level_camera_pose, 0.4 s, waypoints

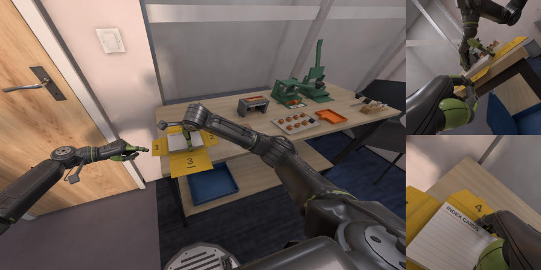R -67 429 434, -1 100 2, -27 -2 96, 96, tips 14 -14 122, 21 106 124, 4 105 124, -12 104 122, -28 102 104. L -289 474 367, 53 81 26, -73 59 -35, 0, tips 33 -78 94, 29 -110 121, 6 -40 64, -10 -38 58, -22 -37 55. Base. Camera 1242, 0 68 73, 100 0 0
R483607358499600502473498596096t500500500i500500500m500500500r500500500l500500500 L428619342553581526427559465000t500500500i500500500m500500500r500500500l500500500 B500500500

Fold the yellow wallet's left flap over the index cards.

R483609358500600500473500596089t500525505i500484504m500498501r501492501l500499500 L434622344556579527429562466001i501500500l500500501
